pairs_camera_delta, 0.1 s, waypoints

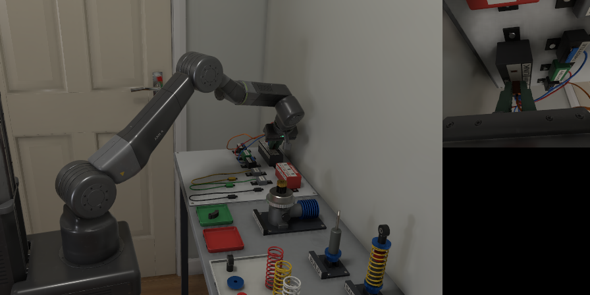R 196 -8 1614, -13 49 86, -98 5 -18, 13. Base. Camera 1503, 2 -92 -39

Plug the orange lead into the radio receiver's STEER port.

position x=+0 y=-2 z=-1 rotation rx=-0.4 ry=-0.8 rz=-0.2 grip=+10 | base forward=+0 left=-1 turn_left=+0.0
